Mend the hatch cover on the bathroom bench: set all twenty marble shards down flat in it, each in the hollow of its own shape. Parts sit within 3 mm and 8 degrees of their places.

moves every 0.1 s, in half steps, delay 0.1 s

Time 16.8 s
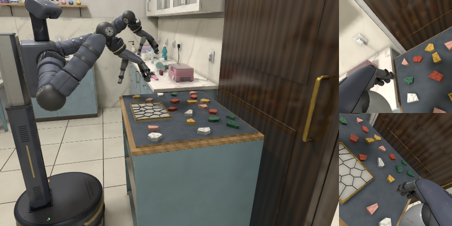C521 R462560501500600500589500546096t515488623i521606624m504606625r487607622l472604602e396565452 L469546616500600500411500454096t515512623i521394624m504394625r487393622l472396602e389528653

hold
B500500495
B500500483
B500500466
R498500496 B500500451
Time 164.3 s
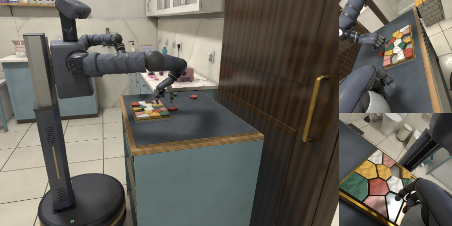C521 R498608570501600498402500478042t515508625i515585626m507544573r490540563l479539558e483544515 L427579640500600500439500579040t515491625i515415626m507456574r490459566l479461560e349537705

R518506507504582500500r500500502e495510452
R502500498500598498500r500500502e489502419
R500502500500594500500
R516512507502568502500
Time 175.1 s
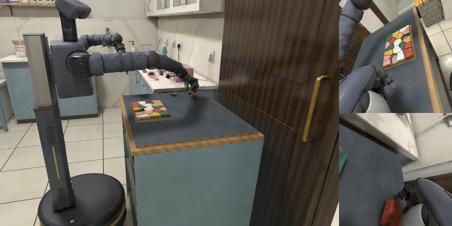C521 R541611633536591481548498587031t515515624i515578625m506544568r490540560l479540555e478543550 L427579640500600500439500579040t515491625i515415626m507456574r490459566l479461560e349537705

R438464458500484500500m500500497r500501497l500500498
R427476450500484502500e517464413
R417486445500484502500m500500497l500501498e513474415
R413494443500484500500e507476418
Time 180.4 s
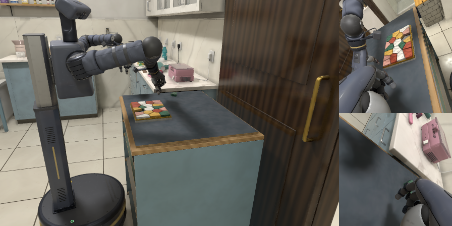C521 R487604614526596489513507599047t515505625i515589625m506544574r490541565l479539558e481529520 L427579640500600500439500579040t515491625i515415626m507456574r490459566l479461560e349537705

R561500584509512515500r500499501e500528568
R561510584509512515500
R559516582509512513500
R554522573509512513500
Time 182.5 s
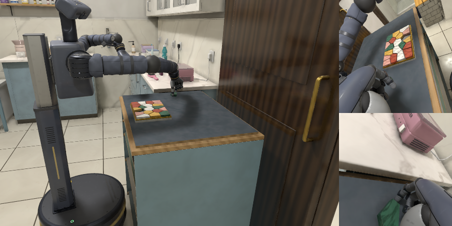C521 R511617648500600502532498595039t515509625i515582625m506544574r490540566l479539560e478552551 L427579640500600500439500579040t515491625i515415626m507456574r490459566l479461560e349537705

Rt500503500i500495500
Rt500500499i500499500
Rt500504500i500495500m500500499r500500499l500500499
R500500498t500509499i500491499m500500497r500500497l500500497
Rt501512500i501489499l501500497
Rm500500497r500500497
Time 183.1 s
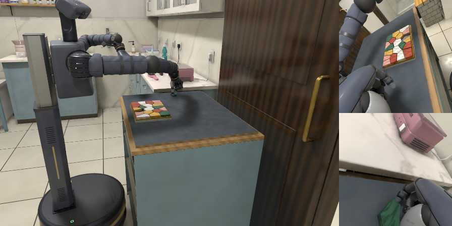C521 R511618648500600502532498595036t515510624i515578625m506544573r490540565l479539559e478552551 L427579640500600500439500579040t515491625i515415626m507456574r490459566l479461560e349537705

R500496500t500513499i501487498m500500497r500500497l501501498
R500474498500496500500m500500497r500500497l500500498
R496450492500490500500m500500497r500500497l500500498
R487444475500480500500m500500497r500500497l500500498
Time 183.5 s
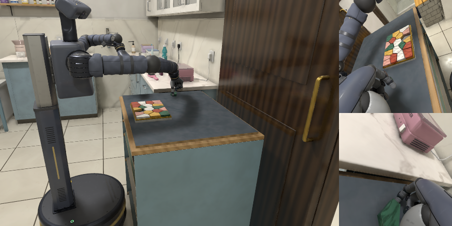C521 R511614648500600501530499595035t515511624i515578625m506544568r490540561l479540555e479550549 L427579640500600500439500579040t515491625i515415626m507456574r490459566l479461560e349537705

R475452456500472500500
R468464434500466500500m500500497r500501497l500501498
R461474420500464500500e519490411
R455488411500464502500e515496409
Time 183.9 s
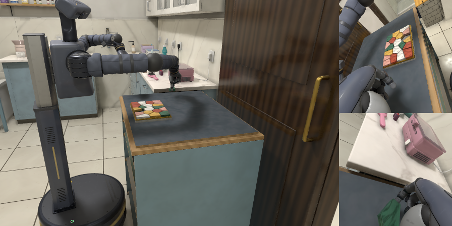C521 R505605637501600502509498600035t515511624i514578625m506544565r490540558l479540553e483547534 L427579640500600500439500579040t515491625i515415626m507456574r490459566l479461560e349537705

R451496407500466502500m500501498r499501499l500501499e510500406
R450500405500466502500
R450500405500464502500
R450500405498464502500r500501499l500501499
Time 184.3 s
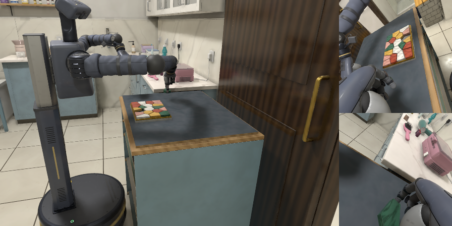C521 R496604620500600502487498599035t515511624i514578625m506545563r490541557l478541552e484548519 L427579640500600500439500579040t515491625i515415626m507456574r490459566l479461560e349537705

R449500407498466502500
R449502407500466502500e487508423
R450502405500464502500e482504425
R452500405498464500500
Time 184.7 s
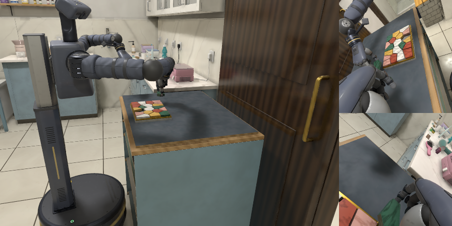C521 R486604601500600502463498593035t515511624i514578625m506545563r490542556l478542551e481550501 L427579640500600500439500579040t515491625i515415626m507456574r490459566l479461560e349537705

R452500405498464502500
R450502405498464502500
R450502405500466502500
R450502405500466502500
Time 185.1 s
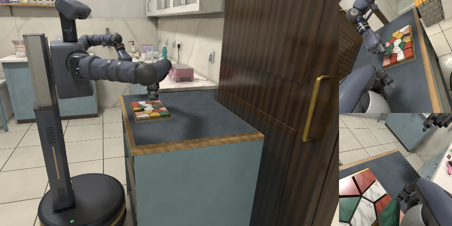C521 R475604581500600502440499580035t515511624i514578625m506545563r490542556l478542551e476552486 L427579640500600500439500579040t515491625i515415626m507456574r490459566l479461560e349537705

R451502407498464502500e466494440
R457508415498464500500
R462512430498460500500
R476512459498434502500
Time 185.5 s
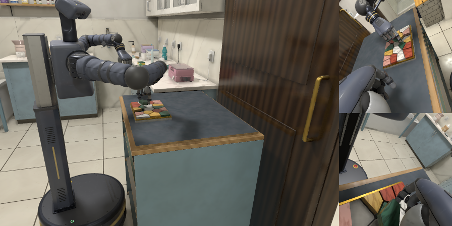C521 R464605560500600502420499560035t515511624i514578625m506545563r490542556l478542551e467552471 L427579640500600500439500579040t515491625i515415626m507456574r490459566l479461560e349537705

R493506486498404502500
R500502502498390502500e556500598
R500502502498392500500
R493512490498420500500
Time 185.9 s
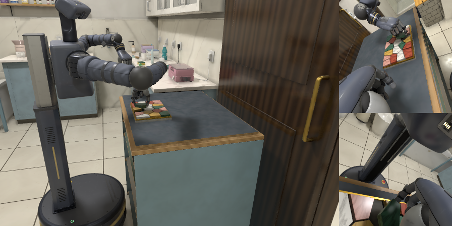C521 R462606556498600501400498496035t515511624i514578625m506545563r490542556l478542551e476553486 L427579640500600500439500579040t515491625i515415626m507456574r490459566l479461560e349537705

R487524477498452500500
R489518479500478500500
hold
R500500500
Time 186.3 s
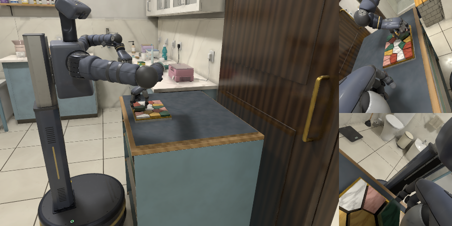C521 R460609553499600500406499465035t515511624i514578625m506545563r490542556l478542551e477554489 L427579640500600500439500579040t515491625i515415626m507456574r490459566l479461560e349537705

hold
hold
R498506498500500492500
R496512498503500484500
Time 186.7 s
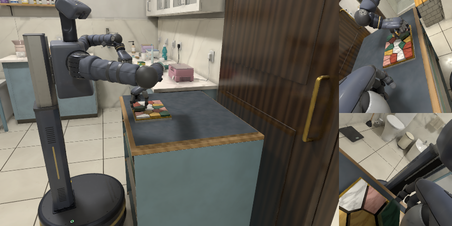C521 R460609553499600500406499465035t515511624i514578625m506545563r490542556l478542551e477555489 L427579640500600500439500579040t515491625i515415626m507456574r490459566l479461560e349537705

R494514498503498482500
R496510500503498484500
R498506500
hold
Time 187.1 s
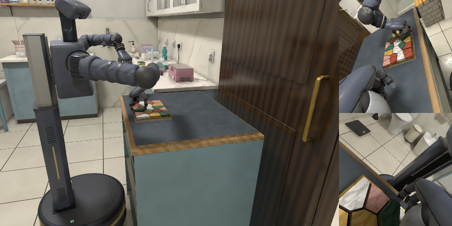C521 R460612553510599502407510464035t515511624i514578625m506545563r490542556l478542551e477555487 L427579640500600500439500579040t515491625i515415626m507456574r490459566l479461560e349537705

hold
Rt500510499i502491499r500501500
R500500498t500503500i501497500
Rt500499500i500501500r500499500
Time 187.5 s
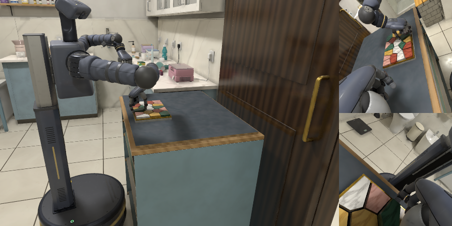C521 R460612553511599502407511464036t514511624i515578625m506545563r490542556l478542551e476554487 L427579640500600500439500579040t515491625i515415626m507456574r490459566l479461560e349537705

R500494498t500498500i499502500r500499500
R498472500t500497500i499503500
R496452498t500496500i499504500e500476500
R488458491498500502500t500489500i500513500m500499505r500500503l500498503e498476494
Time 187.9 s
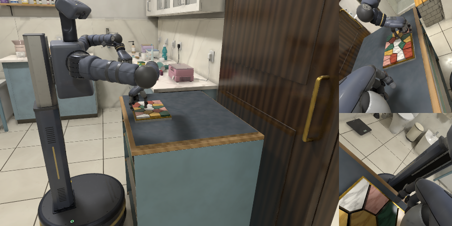C521 R460607552511599502407511464041t514508624i514582625m506545563r490541556l478542551e476552487 L427579640500600500439500579040t515491625i515415626m507456574r490459566l479461560e349537705

R479474485498500504500t501488500i501516500m500499506r500499503l500499503
R469474476500500506500t501491500m500500506r500499507l501498506
R464460472m500500506l500499504
R458440467500500504500m500500505l500500503
